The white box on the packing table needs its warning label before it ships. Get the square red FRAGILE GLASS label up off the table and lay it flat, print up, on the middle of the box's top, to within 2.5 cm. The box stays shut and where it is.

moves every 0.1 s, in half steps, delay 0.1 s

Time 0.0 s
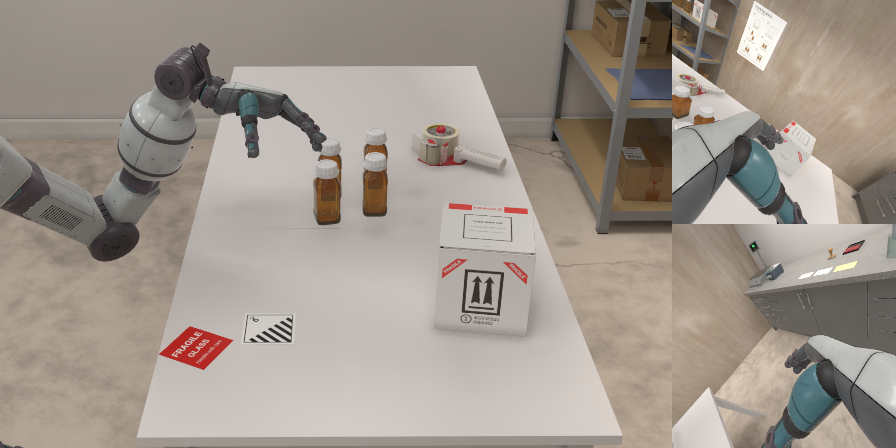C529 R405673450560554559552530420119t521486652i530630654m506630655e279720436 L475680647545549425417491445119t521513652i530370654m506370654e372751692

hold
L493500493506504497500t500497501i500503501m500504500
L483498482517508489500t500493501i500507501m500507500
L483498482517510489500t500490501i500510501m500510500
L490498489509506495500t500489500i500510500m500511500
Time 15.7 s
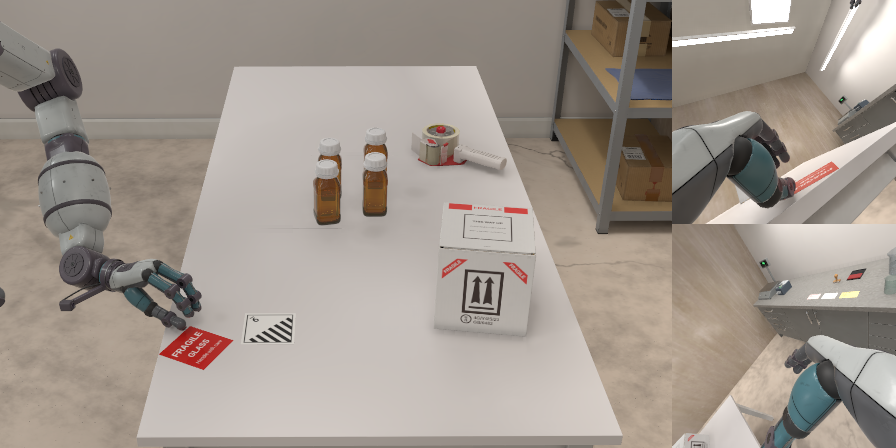C529 R405618450560554560552530420119t521486652i530630654m506630655e277664449 L426752611575554462452584525028t522465653i530416655m506416655e343677724

L511498494511500521500
L509498495
L507500495
L509498495
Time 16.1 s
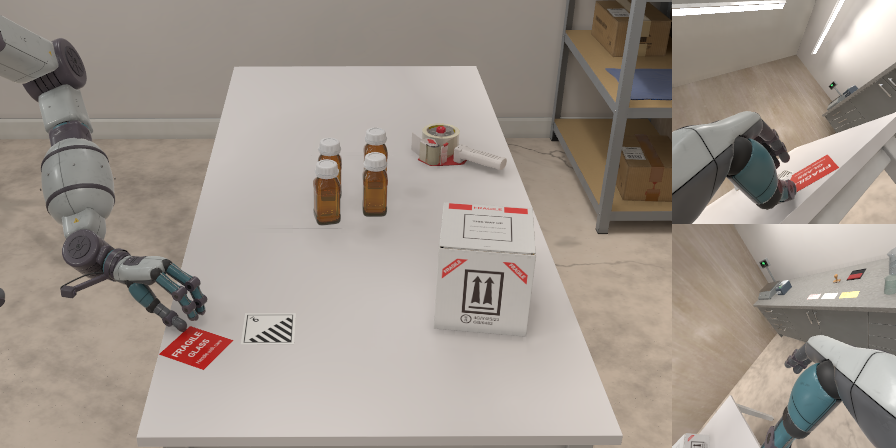C529 R405619449559554560552531420119t521486652i530630654m506630655e277664449 L428752610567566466441575530031t522467653i530416655m506416655e345672726

L511498494
L512500496
L506500499497500494500
L496502503492500487500
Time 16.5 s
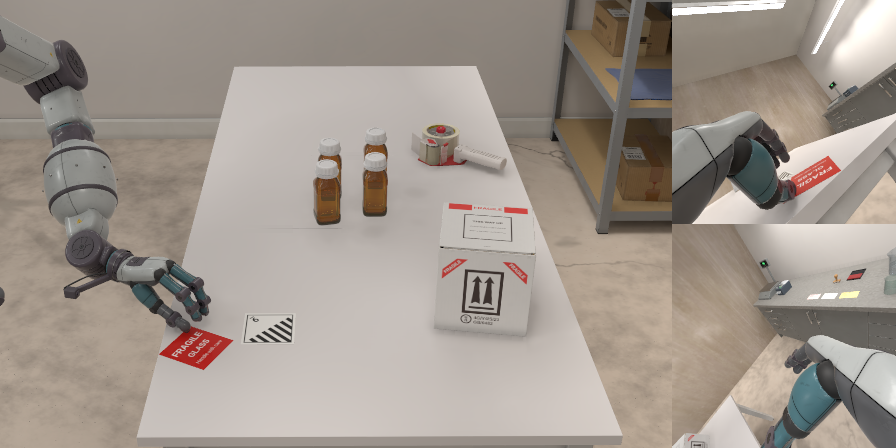C529 R405619450560554560552530420119t521486652i530630654m506630655e277664449 L430752609567566466441575530031t522468653i530416655m506416655e346673726

L490502503491500483500
L490502503491500483500
L494502503491500483500
L494506503491500483500
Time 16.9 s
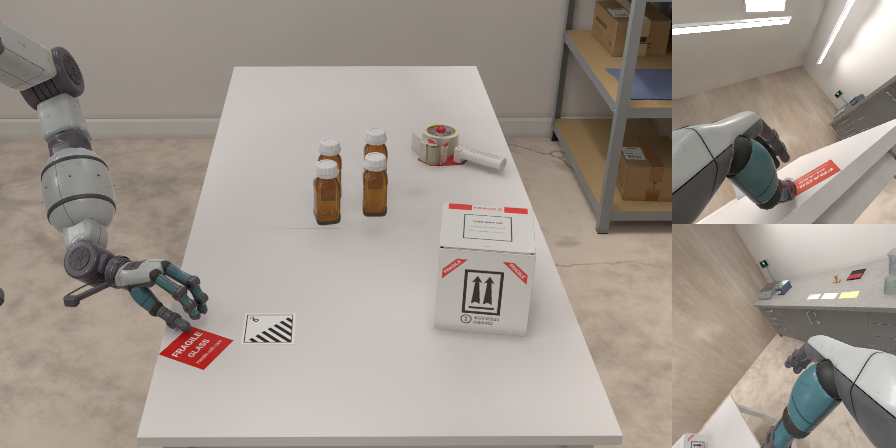C529 R405618450560554560552530420119t521486652i530630654m506630655e277664449 L429752610573557462450582526031t522468653i530416655m506416655e344677724

L496504501494500489500
hold
Lt500501500
hold
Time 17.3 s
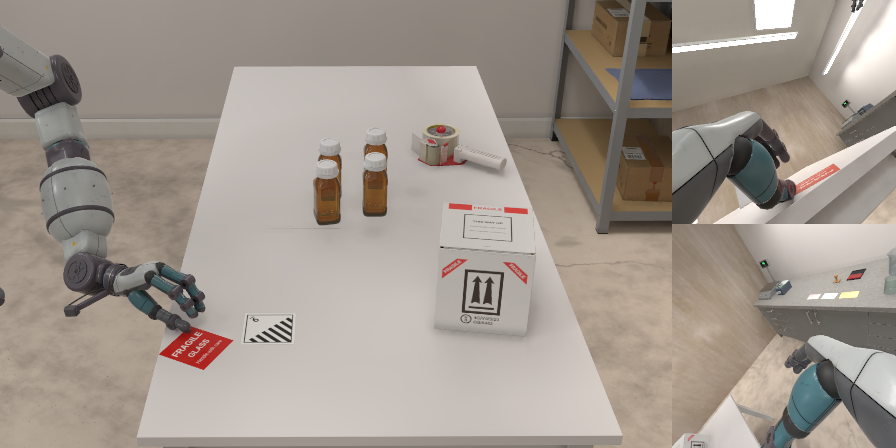C529 R405618450559554560552530420119t521486652i530630654m506630655e277664449 L428752610578549460456587522031t521467653i530416655m506416655e342680722

L498498500
L491488505502500502500
L483478511503500508500
L485482510508500515500
L493492505511500523500
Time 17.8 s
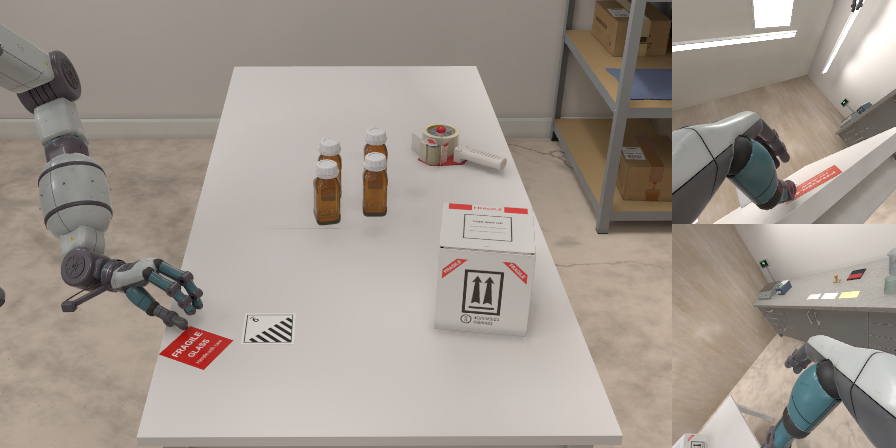C529 R405619450559554560552530420119t521486652i530630654m506630655e277664449 L427750611576551461454586523031t521468653i530416655m506416655e342677724

L498498502511500523500
L500500500509500517500
L500500500
hold
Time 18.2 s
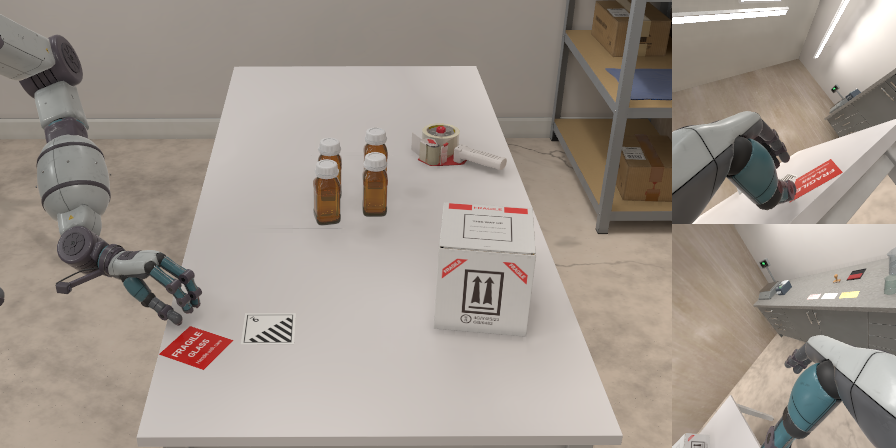C529 R405619450560554560552530420119t521486652i530630654m506630655e277664449 L425750612568564465443576529031t521468653i530416655m506416655e343671728

L498500500500500500500
L500500500
hold
L502504500
L500508500
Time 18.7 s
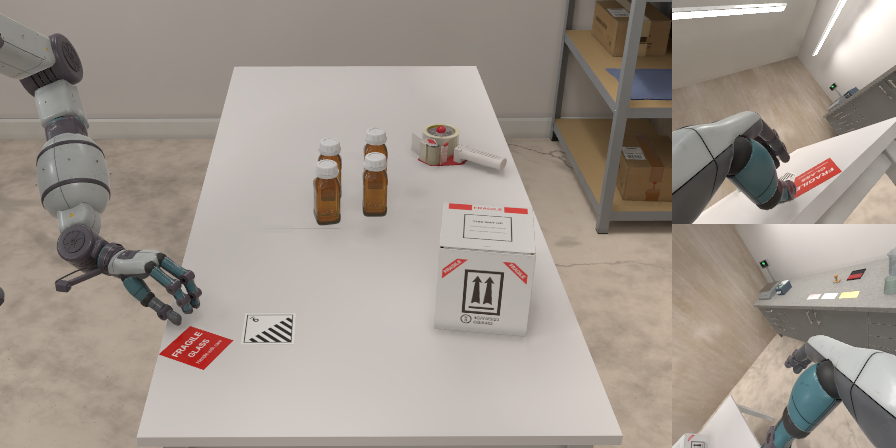C529 R405618450560554560552530420119t521486652i530630654m506630655e277664449 L425750612568565466442576530031t521468653i530416655m506416655e343670728

L500510500
L498510500
L500510500
L500512500
